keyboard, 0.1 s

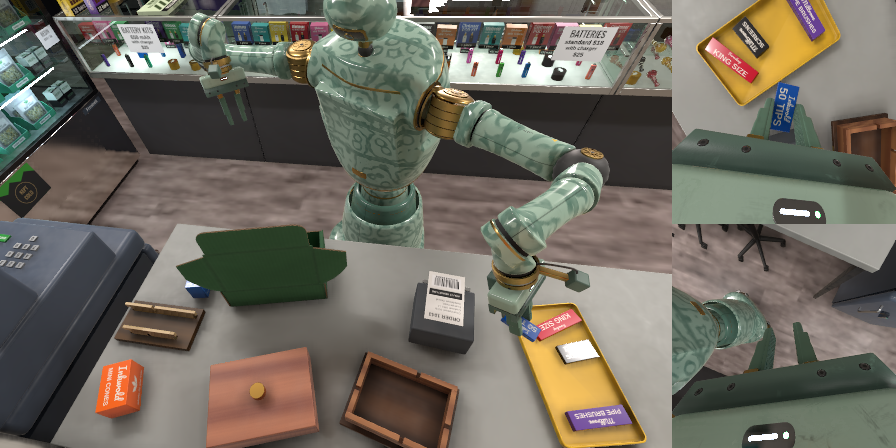R -307 551 833, 14 94 -31, -90 0 -43, 26. L 300 635 267, 28 92 -26, -68 1 -73, 28. Base. Camera 1601, -5 78 63, 100 6 0

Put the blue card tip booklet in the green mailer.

L> a13 r1 w10 e4 x2
